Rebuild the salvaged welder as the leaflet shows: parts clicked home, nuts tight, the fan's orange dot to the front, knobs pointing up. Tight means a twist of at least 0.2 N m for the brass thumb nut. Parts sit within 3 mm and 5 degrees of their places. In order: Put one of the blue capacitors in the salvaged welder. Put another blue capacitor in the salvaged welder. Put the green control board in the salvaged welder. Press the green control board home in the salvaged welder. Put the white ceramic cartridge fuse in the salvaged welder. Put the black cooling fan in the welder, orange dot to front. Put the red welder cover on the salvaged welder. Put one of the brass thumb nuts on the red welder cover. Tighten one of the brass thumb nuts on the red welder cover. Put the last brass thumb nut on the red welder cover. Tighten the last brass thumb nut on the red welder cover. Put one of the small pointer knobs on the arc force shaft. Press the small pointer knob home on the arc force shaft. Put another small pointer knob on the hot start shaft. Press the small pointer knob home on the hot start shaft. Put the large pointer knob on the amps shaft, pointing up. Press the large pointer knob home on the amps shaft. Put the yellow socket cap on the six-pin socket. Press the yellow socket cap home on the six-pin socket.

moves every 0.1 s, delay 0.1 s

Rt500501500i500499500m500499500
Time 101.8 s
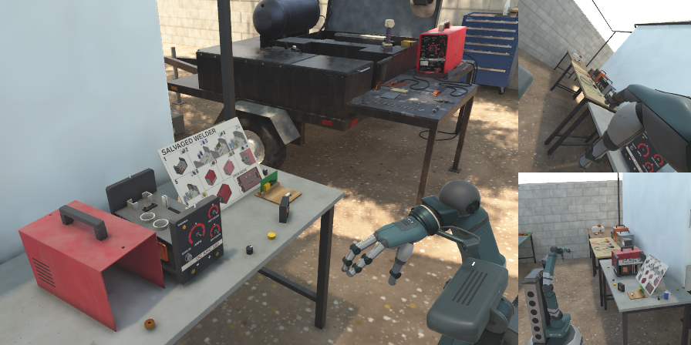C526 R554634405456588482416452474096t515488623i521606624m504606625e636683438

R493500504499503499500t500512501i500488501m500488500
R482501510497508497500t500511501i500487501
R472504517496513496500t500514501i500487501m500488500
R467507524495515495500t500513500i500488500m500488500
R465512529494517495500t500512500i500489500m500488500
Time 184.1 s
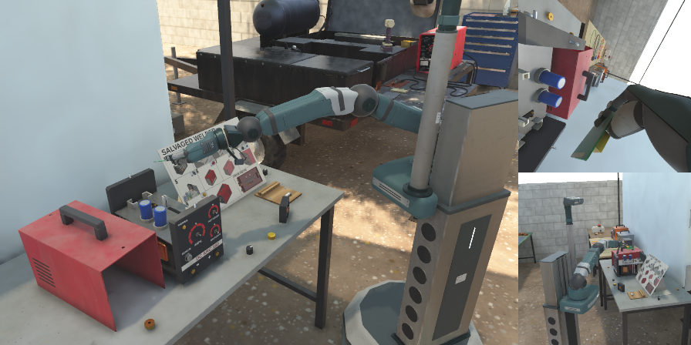C526 R436616511414538533459486410000t509550620i521543622m505554627e576587546

R502460496502499496500
R501468497501499497500
R501475498501500498500
R502485499
hold
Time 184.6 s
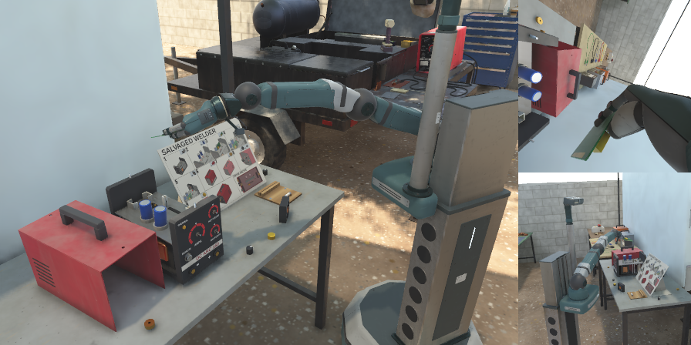C526 R438596509416542533460492409000t509550620i521543622m505554627e574592545

R500499500500500500500
hold
hold
B500500499
B500500493
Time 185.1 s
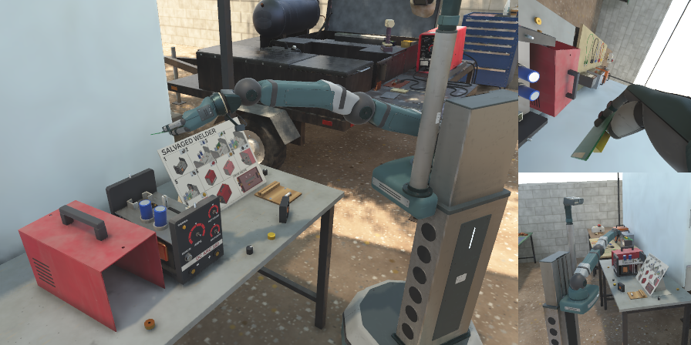C526 R438595509416543533460492409000t509550620i521543622m505554627e574593544

B500500480
R500499502 B500500465
R500499503 B500500452
B500500441
R500500501 B500500432
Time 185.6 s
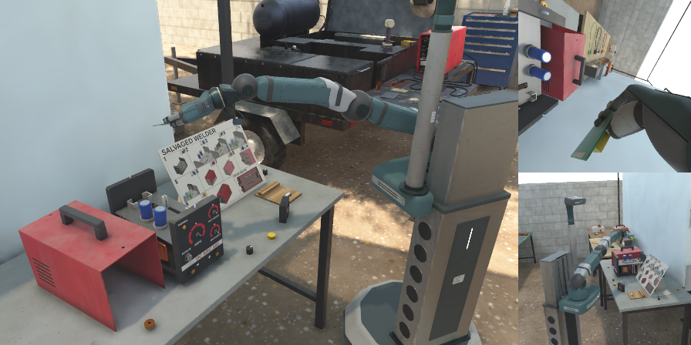C526 R434595529419543541452492413000t509550620i521543622m505554627e573593552

B500500427
B500500425
R501499500500500500500 B500500425
B500500428
B501500434
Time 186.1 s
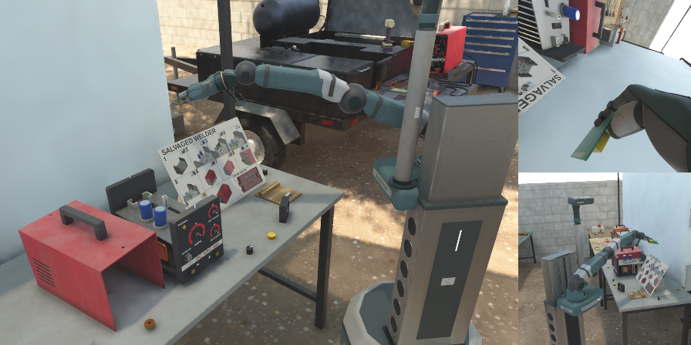C526 R435595582431543559433492427000t509550620i521543622m505554627e575593573

B501500443
B500500454
R500500499 B500500467
R500500498 B500500482
R500500499 B498500496
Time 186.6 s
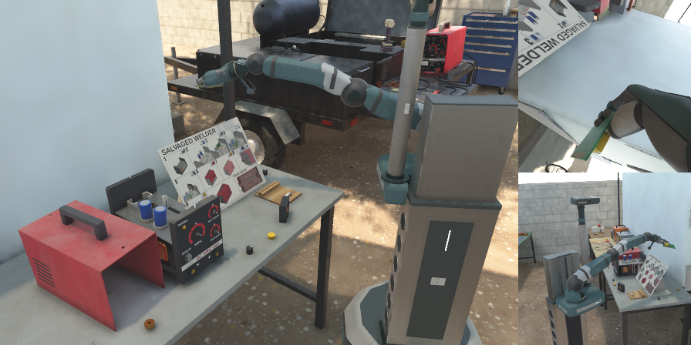C526 R446595630446543572418492443000t509550620i521543622m505554627e581593588

R500499498 B489500507
B476500516
B462499525
R500499497 B451498533
R500499498 B443498537
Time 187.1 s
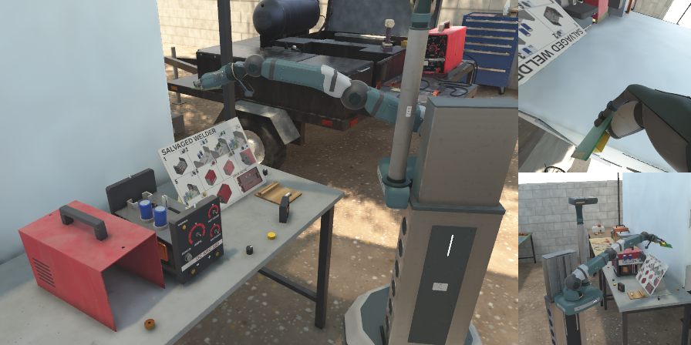C526 R444595620445543571419492442000t509550620i521543622m505554627e579593577

B439498538
B437498538
R501499500 B438498538
R501499500500500500500 B443498535
B451498531
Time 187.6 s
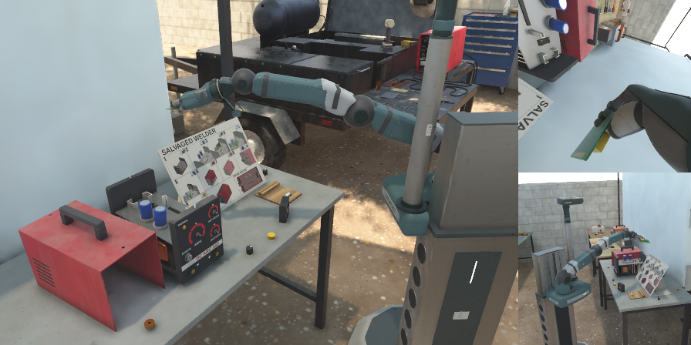C526 R434595553435543563428492431000t509550620i521543622m505554627e573594535

B462499523
B474499514
R501500504 B487499507
hold
hold
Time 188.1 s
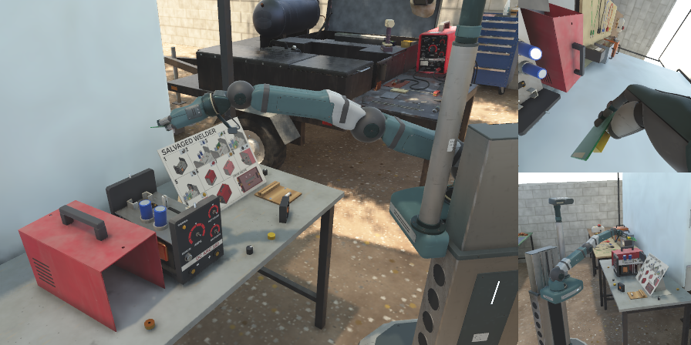C526 R433595518430543557434492425000t509550620i521543622m505554627e573593511

R500500500
hold
hold
hold
hold
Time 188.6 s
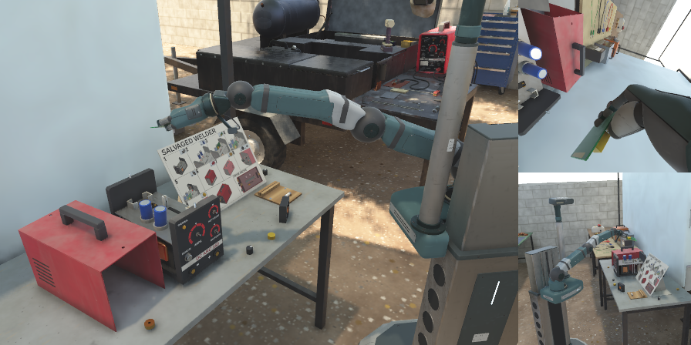C526 R433595519430543557434492425000t509550620i521543622m505554627e573594511

hold
R501514498500500498500
R502530496501499496500
R502542494501499495500
R502547494501499495500
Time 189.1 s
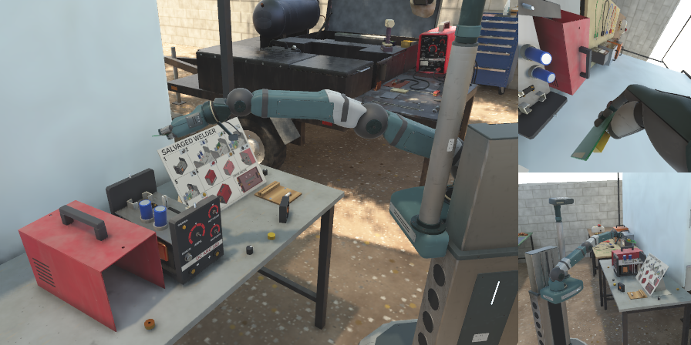C526 R433601518431544557434495425000t509550620i521543622m505554627e574591511

R502549494501499494500
R502547493501499494500
R502541494501499495500
R502535495501499496500
R501527497t512531480
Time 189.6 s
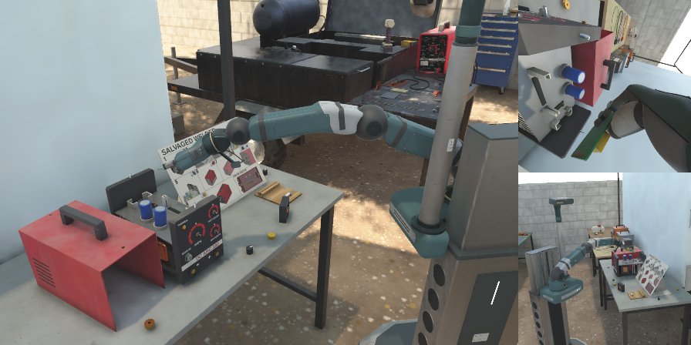C526 R434628515435550557436503423000t509550620i521543622m505554627e574592509

R501522498500500498500
R501518499
R501515499500500499500
hold
hold
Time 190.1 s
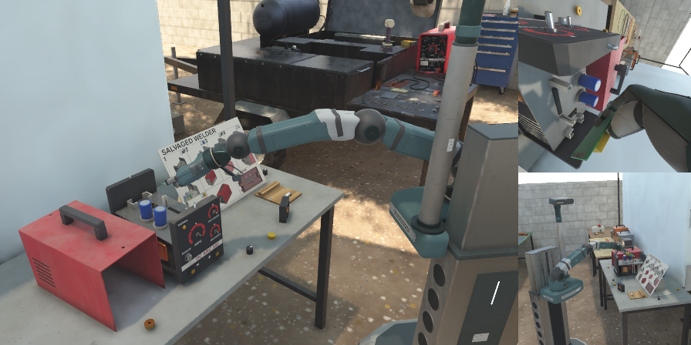C526 R434638514436552556436504423000t509550620i521543622m505554627e573595509

R500499500
hold
R500500500501500500500t513534476i497477485m501480488
R500502501502499498500t513537473i497475483m501478487
R500504501503498497500t514537472i497475482
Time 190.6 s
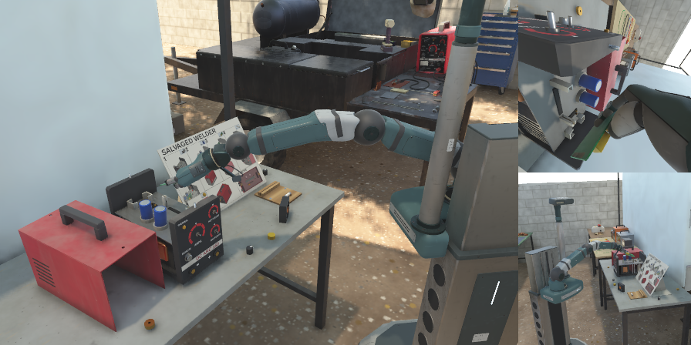C526 R434638514436552556436505423000t509550620i521543622m504554627e572595509

R499505501503499497500
R500505501
R500505501
R500505500
R500506500
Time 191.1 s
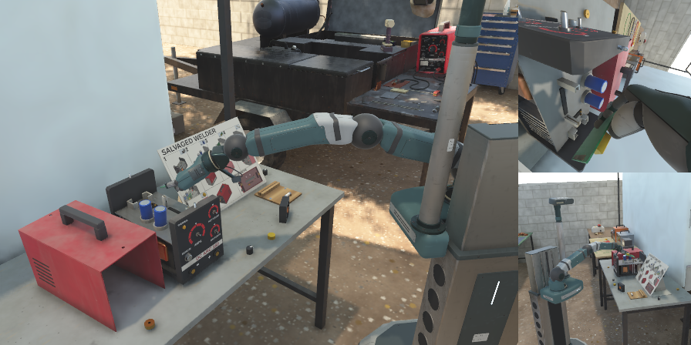C526 R434641514437552557438510422000t507551619i520540621m503554627e571598509

R501506500
R501505500
R500505500
R500506500
R500505500
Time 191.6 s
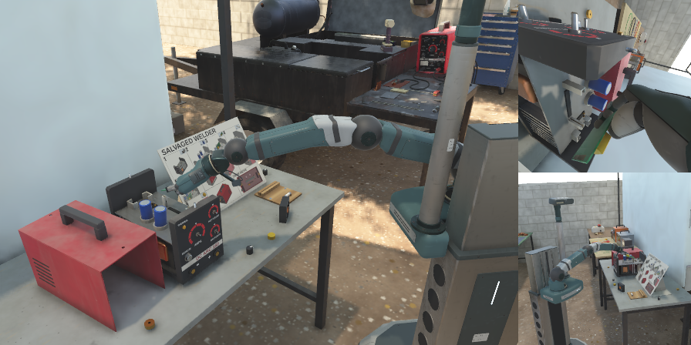C526 R434644514436552557438510422000t507551619i520540621m503554627e571599509

R501505500
R501505500
R500505500
R500505500
R501505500
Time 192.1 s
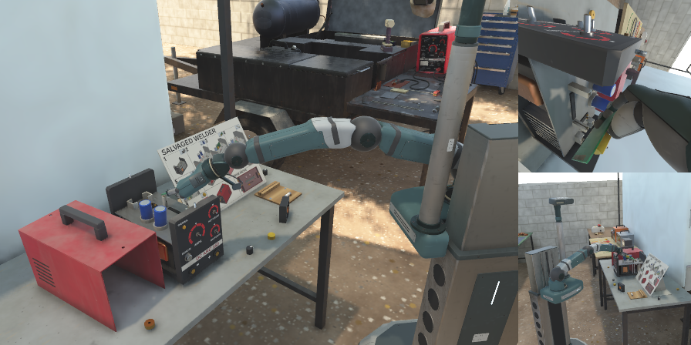C526 R434647514437552557438510422000t507551619i520540621m503554627e571600509

R501505500
R500505500
R500505500
R500505500
R501506500500500500500
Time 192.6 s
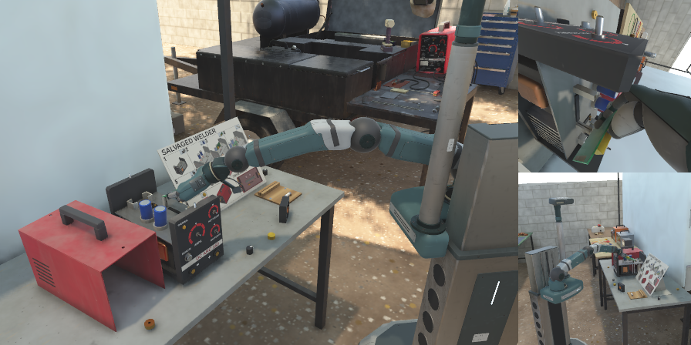C526 R434650514436552557438510422000t507551619i520539620m503555627e570601509

R500508500
R500508499i498480486
R500509499i498481486
R500510499
R500512499
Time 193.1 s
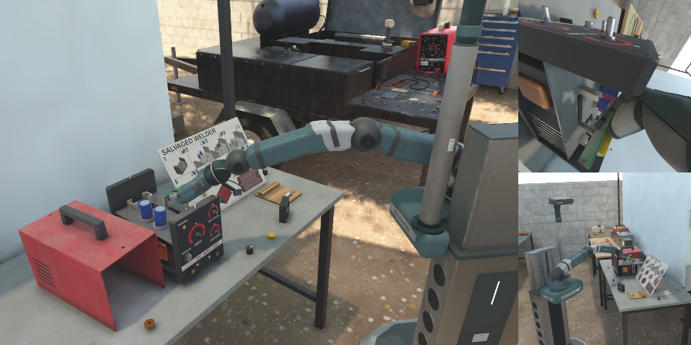C526 R434651515436551557438509422000t506551619i520538619m503555627e570601509

R500513498
R499513498
hold
hold
hold
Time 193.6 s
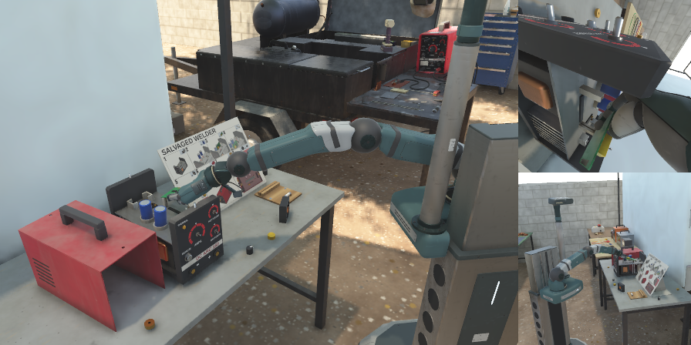C526 R434652515435549557438508422000t506552619i520537619m502555627e570601509

R500506498t516535475i498482487
R501500499t514527483i499489492m503482489
R501500499t511506497i501506501m502494494
Rt508484505i501521506m500505498
R501503497t508478506i501524506m501506498
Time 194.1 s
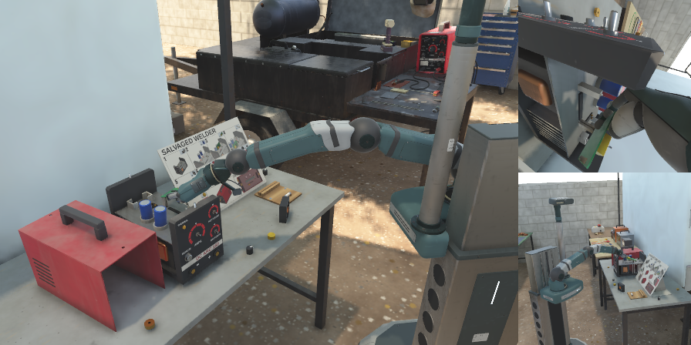C526 R434651516435550558438509422000t506552618i520539619m503557627e570601510

R500500497t510475507i501524505m501504499
R500491499t508482504i500515502m501503500
R501484500t502495501i500503501
R501475500t499502500i500497500
R501471500
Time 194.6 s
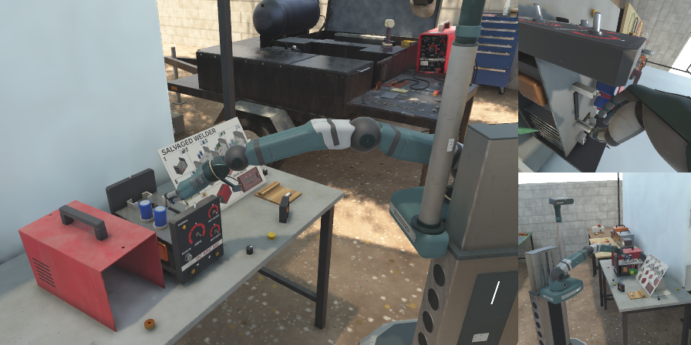C526 R434649515436552557438510422023t517527625i521567626m504562625e570600509

R500479500
R500493500i500499500
Ri500499500
hold
R501499500499501500500t500495500i500505500m500506500
